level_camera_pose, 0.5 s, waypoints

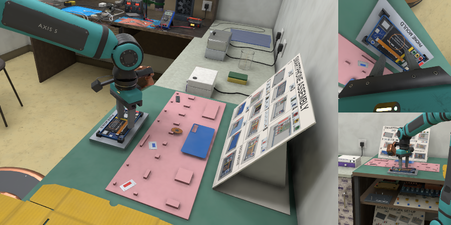R -96 483 670, 0 100 -1, -63 0 78, 52. Camera 523, 5 55 83, 100 -9 0
R476621418500600499437500578052

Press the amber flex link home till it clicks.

R477621422499600497521503598052
